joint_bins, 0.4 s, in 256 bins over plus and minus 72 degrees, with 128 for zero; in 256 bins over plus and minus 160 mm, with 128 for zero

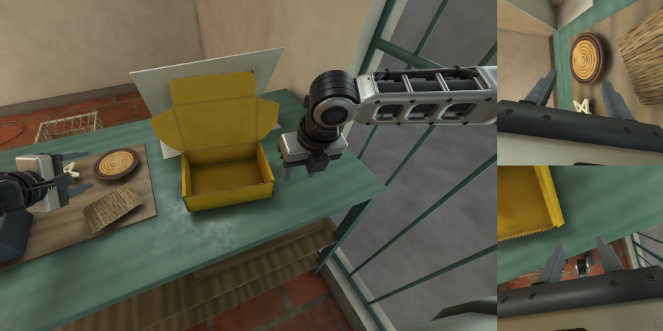R joints 86 54 -97 123 73 -80 71, 396 -189 954, 17 0 -99, 0 -100 0, 50. L joints 90 69 -124 105 5 -18 -2, 533 306 924, 78 -24 -58, -56 15 -82, 70. Torso joints 460. Base. Head -12 49. Camera 117 -16 1330, 65 -14 -75, -21 -98 0

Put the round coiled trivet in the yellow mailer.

128 128 128 128 128 128 128 116 126 128 129 127 124 130 128 163 128 128 128 128 128 128
